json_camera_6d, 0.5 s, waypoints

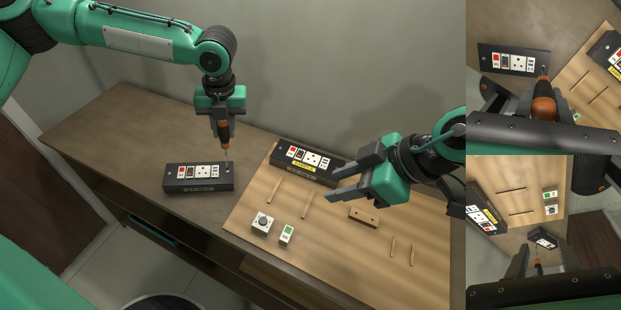R 193 55 459, -46 35 82, -49 67 -56, 46. L -22 -57 617, 4 66 75, 100 0 -6, 29. Base. Camera 635, -4 -65 -76
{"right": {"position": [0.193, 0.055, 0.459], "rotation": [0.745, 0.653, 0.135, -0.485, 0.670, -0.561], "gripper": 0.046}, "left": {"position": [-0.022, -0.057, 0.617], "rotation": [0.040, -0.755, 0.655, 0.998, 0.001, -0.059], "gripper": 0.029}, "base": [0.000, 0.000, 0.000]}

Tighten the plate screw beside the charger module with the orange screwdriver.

{"right": {"position": [0.193, 0.055, 0.458], "rotation": [0.745, 0.653, 0.135, -0.485, 0.671, -0.561], "gripper": 0.046}, "left": {"position": [-0.021, -0.054, 0.620], "rotation": [-0.589, -0.593, 0.549, 0.807, -0.466, 0.362], "gripper": 0.019}, "base": [0.000, 0.000, 0.000]}
